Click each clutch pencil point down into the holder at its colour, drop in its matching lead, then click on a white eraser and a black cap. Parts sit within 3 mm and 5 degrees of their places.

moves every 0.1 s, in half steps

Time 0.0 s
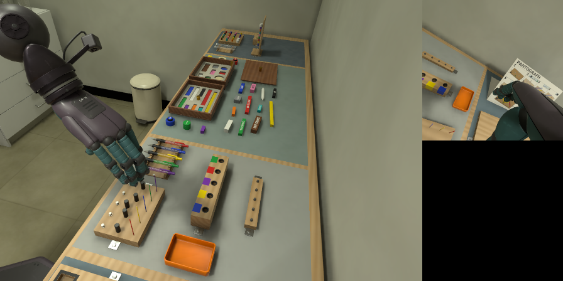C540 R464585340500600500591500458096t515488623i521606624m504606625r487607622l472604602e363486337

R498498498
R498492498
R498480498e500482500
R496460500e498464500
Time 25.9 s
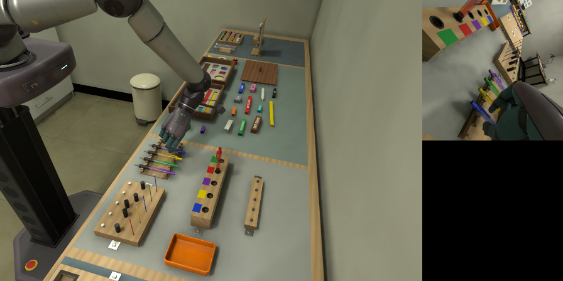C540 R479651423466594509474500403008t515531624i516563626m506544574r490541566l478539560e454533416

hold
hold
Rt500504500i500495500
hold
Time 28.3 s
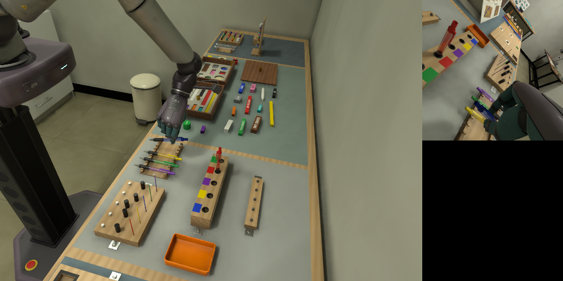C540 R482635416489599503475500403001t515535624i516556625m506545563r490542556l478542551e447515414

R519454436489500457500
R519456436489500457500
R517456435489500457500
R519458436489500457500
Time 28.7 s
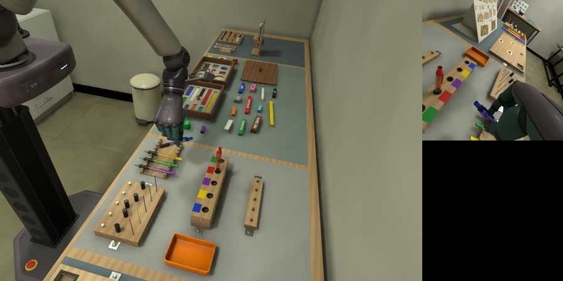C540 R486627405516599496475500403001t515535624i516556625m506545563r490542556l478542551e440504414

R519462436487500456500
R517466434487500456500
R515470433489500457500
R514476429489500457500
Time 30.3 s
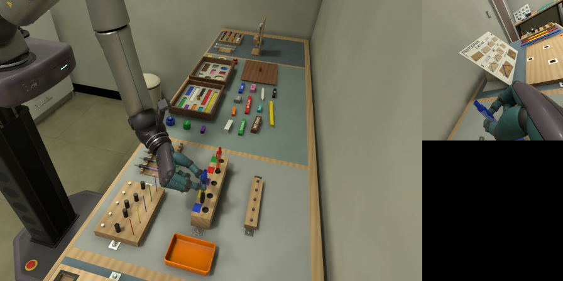C540 R504622359589538476474500403001t516535624i516556625m506545563r490543556l478542551e446518404

hold
R502498500500500498500
R498498500
hold
R498502500
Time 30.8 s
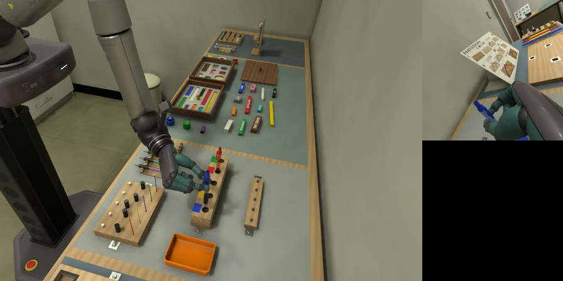C540 R505622359590536476474500403001t516535624i516556625m506545563r490543556l478542551e447520403

R498516498
R498534498500500502500
R498546498503500510500
R498548500506500519500
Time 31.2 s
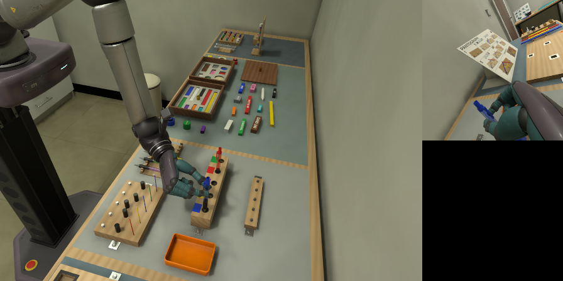C540 R505627358589538476474500403001t516535624i516556625m506545563r490543556l478542551e448524403

R500540500506500521500
R500532500506500519500
R498520500505500513500
R498508500
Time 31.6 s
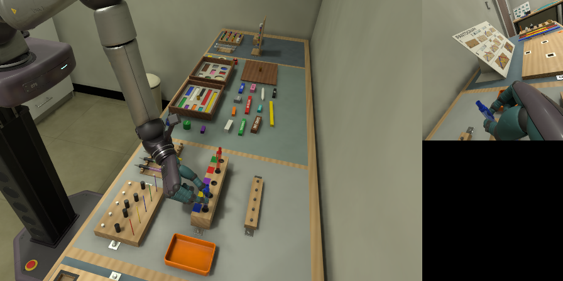C540 R506633359584549478474500403001t516535624i516556625m506545563r490543556l478542551e448526402

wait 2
Rt501505498i501495498
Rt501500500i500499500
Rt500498500i500502500
Rt500496500i500504500
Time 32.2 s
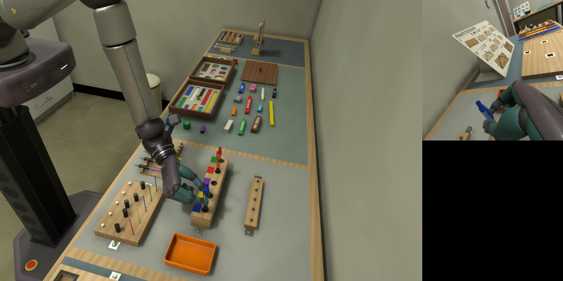C540 R505634359584550478474501403004t516533624i516558626m506545563r490543556l478542551e448525402

hold
Rt500498500i499504500m500500501
Rt500500501i499503500m500500502r500500503l500499501
Rm500499507r500498506l500498505
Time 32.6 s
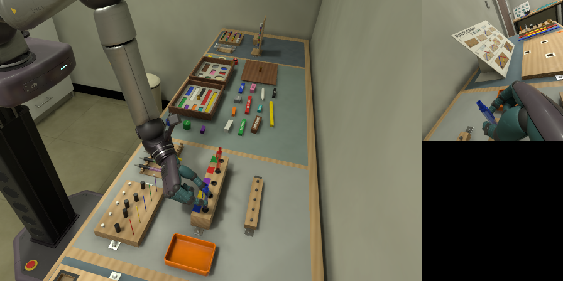C540 R505634359584550478474501403008t516530624i516562625m506545564r490543557l478541551e448525402

R498494500500500504500m500499504r500499504l500499504
R498486500503500512500m500499507r500498505l501499506
R500474498506500523500r500498504
R502462498509500531500m500500505l501499504
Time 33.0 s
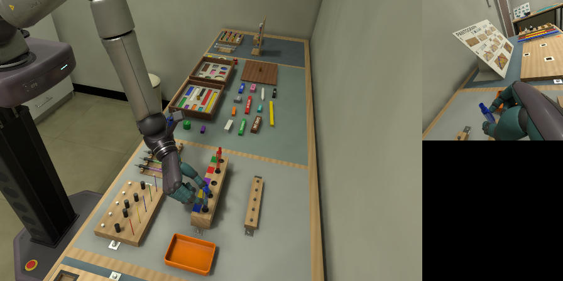C540 R505632358581555479474500403007t516531625i516563626m506543571r490541564l479539558e447522403

R502458498508498539500t499499500r500500502
R502456500507496543500m500500502
R502458502503492545500r500500501
R502462502499488542500
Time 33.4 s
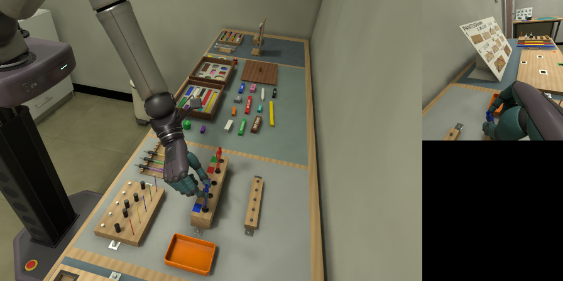C540 R505625359562576483477497403008t515530625i516563626m507543574r490540566l479539560e442510407

R504470502495484542500
R502474502491480541500
R502478500489478541500
R500478502489478541500
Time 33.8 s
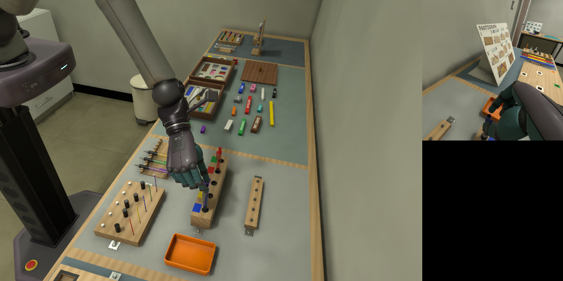C540 R505621359544589485491488401008t515530625i516563626m507543574r490540566l479539560e440505409

R502480502490478539500
R500480502490478537500
R500484502491480531500
R500488502493484525500
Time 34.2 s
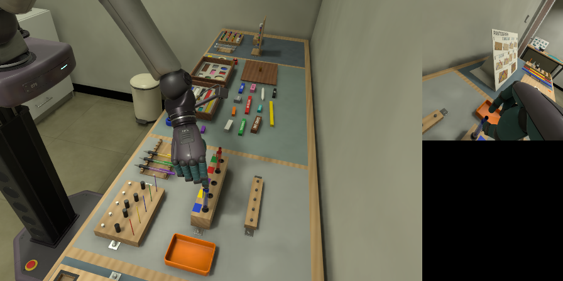C540 R505618360526595484507482402008t515530625i516563626m507543574r490540566l479539560e438503409

R500492502496490518500
hold
hold
hold
hold
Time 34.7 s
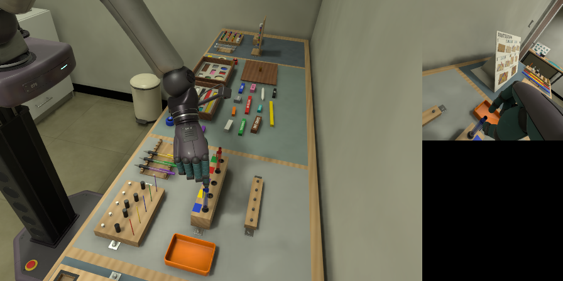C540 R505618360520597484511481402008t515530625i516563626m507543574r490540566l479539560e438502409

R501504512
R502512522
R501522524
R498528514
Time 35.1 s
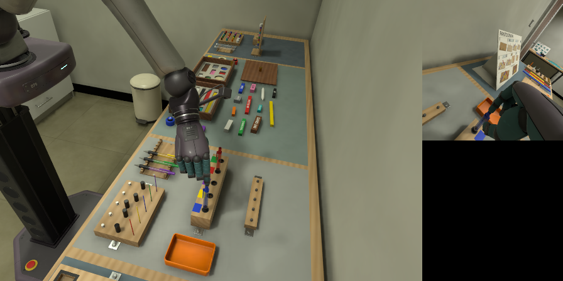C540 R506620363521596483511481402008t515530625i516563625m507543574r490540566l479539560e439504410

R495532506
R494538503
R494538503502498502500
Ri499499500
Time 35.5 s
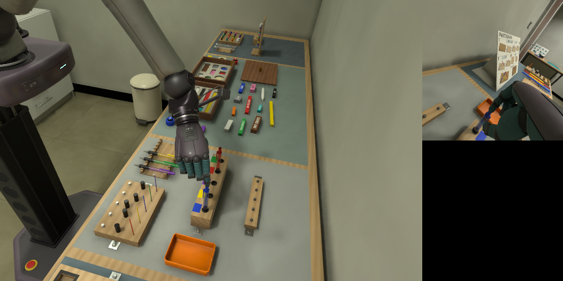C540 R506620363522596481511478403009t515530625i516564625m506544574r490540566l479539560e440505411

hold
hold
R496516502
R494496501508502505500i499498501
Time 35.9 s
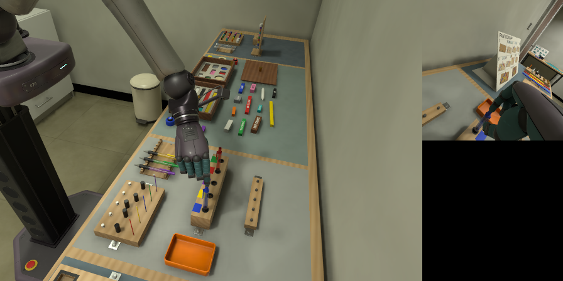C540 R506620363522596481511478403009t515530625i515565625m507544574r490540566l479539560e440505411

R485482508511510505500
R474472519515520508500i500496500
R462472532519528510500
R455482541521534512500i500500499
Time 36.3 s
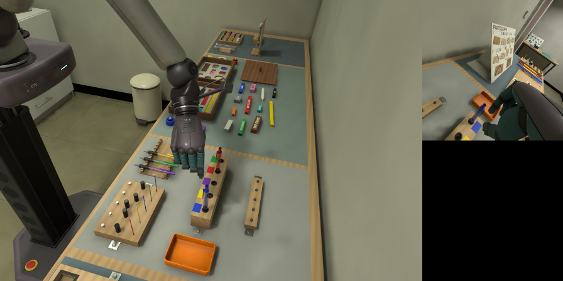C540 R501617367515598487500487401007t515530625i515562626m507544574r490540566l479539560e437501409

R453496547521536514500
R452504555520536516500
R448512569518532520500
R447522583518526522500
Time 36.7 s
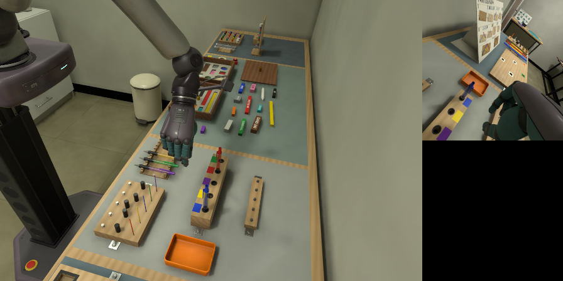C540 R493618378503600497480497402008t515530625i515562625m507544574r490540566l479539560e435500408

R449534595513516524500
R453540601509508525500e525524529
R456546604507502525500e530532536
R458546606507500525500e532536538
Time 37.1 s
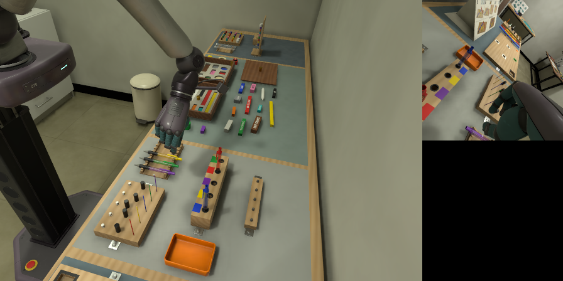C540 R484625396489599503475500403008t515530625i515562625m507544574r490540566l479539560e439503412

R458548604507500525500
R459552600507500525500
R467566579507500525500
R478578554506500523500
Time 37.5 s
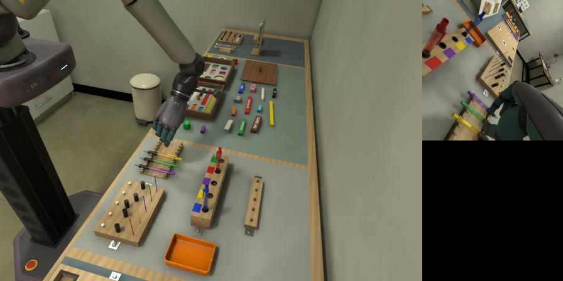C540 R477635413474596507475500403008t515530625i515562625m507544574r490540566l479539560e445512418

R489576527504500517500
R497560512505500513500
R498534502
R498516498
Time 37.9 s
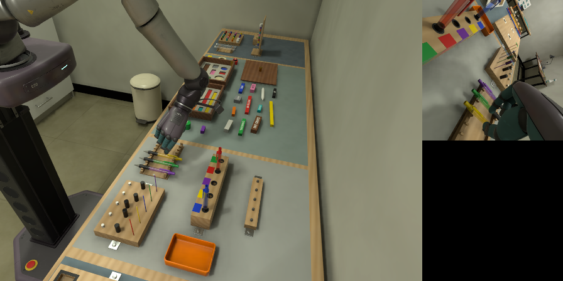C540 R476645416467594509475500403008t515530625i515562625m507544574r490540566l479539560e451523418

hold
hold
hold
R498512498
R496526496
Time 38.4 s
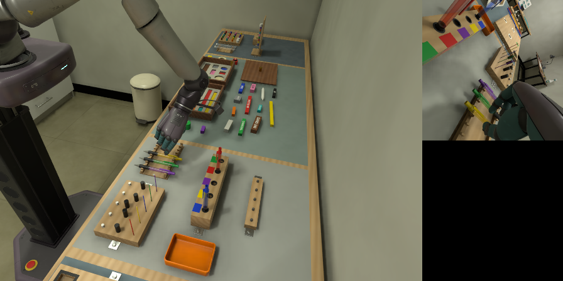C540 R476646416467594509475500403008t515530625i515562625m507544574r490540566l479539560e451524418

R496536496
R496536496
R498524496
hold
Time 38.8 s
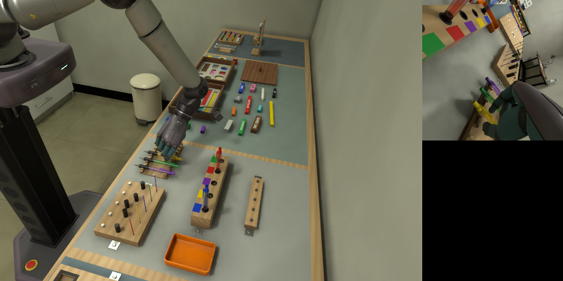C540 R476652415467594509475500403008t515530625i515562625m507544574r490540566l479539560e453529418

hold
Rt500506500i500497501
hold
Rt500506499i500495500
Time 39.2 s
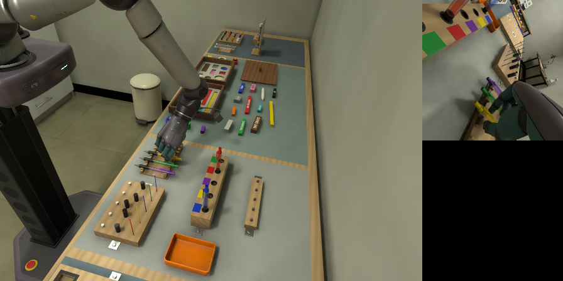C540 R476652415467594509475500403003t515534625i515561626m507544574r490540566l479539560e453529418

Rt500502500i501493500
Rt500501500i501493500
Rt501504498i501496498
Rt501510497i501493497m500500498r500501498l500501498
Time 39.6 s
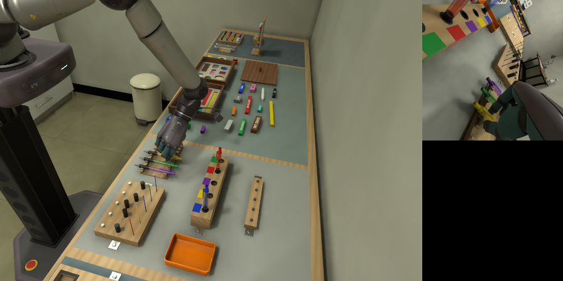C540 R476652415467594509475500403001t515534625i516557627m506544574r490540566l479539560e453529418

Rt502515495i502490495m500500497r500500497l501500497
Rm500500497r500500497l501500497
Rt501513496i502488496m500500497r500500497l501500497
Rm500500497r500500497
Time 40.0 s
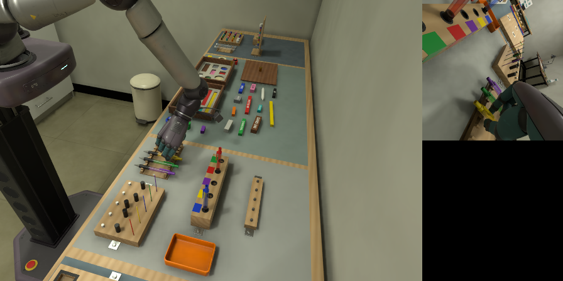C540 R476652415467594509475500403000t515536624i516557626m507544571r490540562l479539556e453529418

Rm500500497r500500497l500500498
Rm500500497r500500497l500500498
hold
R496496500m500500497r500501497l500501498
R496478500498500496500e495480508
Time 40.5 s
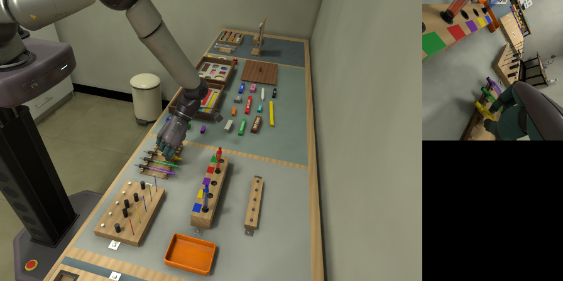C540 R476652415467594509475500403000t515536624i516557626m507544567r491540558l479540553e453529418

R496454500499500492500m500500497e487456509
R501428492496500483500r499501499l500501499
R506414485495500475500
R513420471492500467500m500501498r499501499l500501499
